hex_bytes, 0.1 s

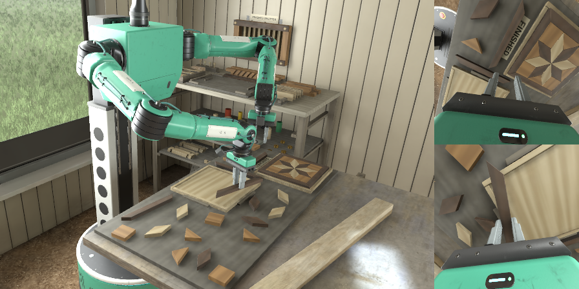R 117 704 1298, 0 100 0, -63 0 78, 22. L 214 630 1566, -1 100 -1, 97 0 -26, 36. Base. Camera 1511, 2 39 92, 100 -5 0

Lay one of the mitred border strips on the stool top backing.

7A183082980B7EA71BD968BB7C68E28027FC8BAAC9800800800
